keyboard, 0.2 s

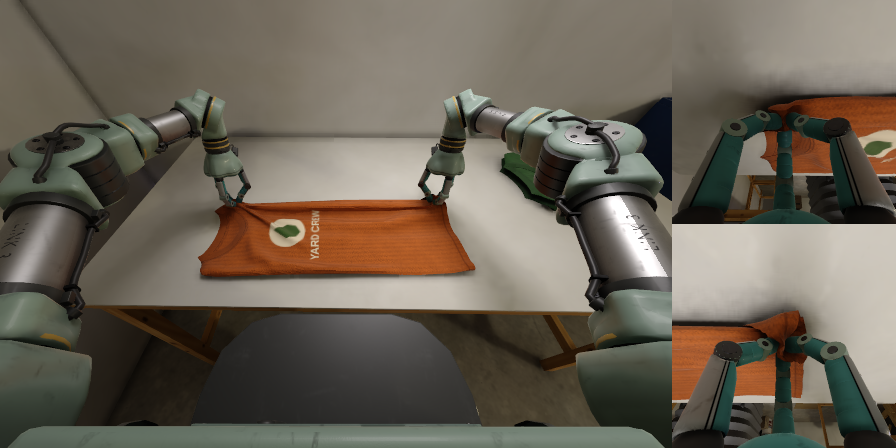R 293 456 503, 0 98 -21, 86 -10 -49, 4, tips 0 -12 144, 8 3 142, -8 3 142. L -297 453 491, 0 98 -21, 87 11 49, 3, tips 0 11 144, 8 -5 143, -8 -4 143. Base. Head 0 48. Camera 1298, 0 75 67, 100 0 0

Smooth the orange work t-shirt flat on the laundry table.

R> r8 s5 z3 L> r8 s4 z5
